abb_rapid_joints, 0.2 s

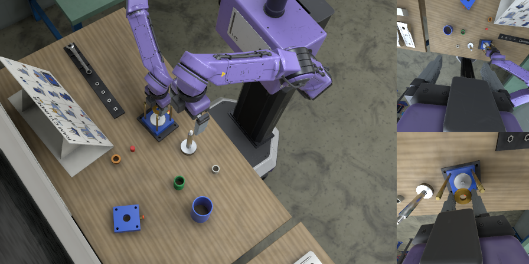R joints 99 28 67 106 -63 -83 92, 445 -63 131, 0 0 -100, 12 -99 0, 40. L joints 150 3 23 40 45 -147 72, 531 189 603, 0 0 -100, 0 -100 0, 94. Torso joints 825. Base. Camera 901 584 1688, -30 -28 -91, -81 59 9
T_ROB_R: MoveAbsJ [99.1,28.4,67.3,105.7,-62.8,-83.5,92.0], vmax, fine, tool0;
T_ROB_R: g_MoveTo 39.9;
T_ROB_L: MoveAbsJ [150.2,2.9,22.6,40.0,44.8,-146.9,72.3], vmax, fine, tool0;
T_ROB_L: g_MoveTo 94.0;
Set_torso [824.9];
Set_base [0.0,0.0,0.0];

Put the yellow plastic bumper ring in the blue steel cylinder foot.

T_ROB_R: MoveAbsJ [96.3,27.9,66.0,104.8,-67.0,-80.6,91.5], vmax, fine, tool0;
T_ROB_R: g_MoveTo 29.9;
T_ROB_L: MoveAbsJ [150.2,2.9,22.6,40.1,44.8,-146.9,72.3], vmax, fine, tool0;
Set_base [0.1,0.0,0.0];
